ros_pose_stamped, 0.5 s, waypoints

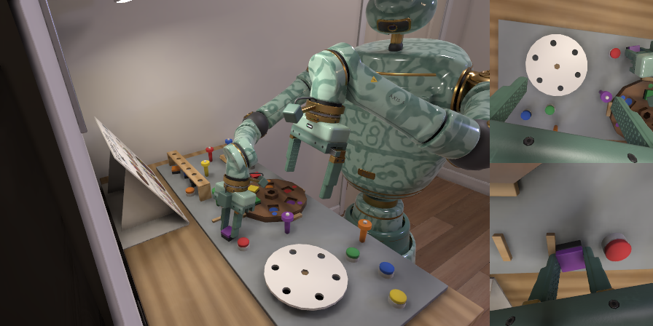R 640 -135 36, 27 1 -96, -4 100 0, 31. L 592 73 255, 22 -7 -97, -31 -95 0, 110. Base. Camera 1019 376 550, -59 -67 -45, -73 68 -5
right_pose: {position: {x: 0.6397, y: -0.1347, z: 0.0359}, orientation: {x: -0.021, y: 0.991, z: 0.002, w: 0.135}}
right_gripper: {position: 0.0307}
left_pose: {position: {x: 0.5915, y: 0.0725, z: 0.2545}, orientation: {x: 0.981, y: -0.156, z: 0.113, w: 0.019}}
left_gripper: {position: 0.1100}
base: {forward: 0.0000, left: 0.0000, turn_left: 0.000}

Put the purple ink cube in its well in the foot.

right_pose: {position: {x: 0.5823, y: -0.1270, z: 0.0796}, orientation: {x: -0.063, y: 0.989, z: 0.009, w: 0.133}}
right_gripper: {position: 0.0197}
left_pose: {position: {x: 0.5914, y: 0.0726, z: 0.2546}, orientation: {x: 0.981, y: -0.156, z: 0.113, w: 0.019}}
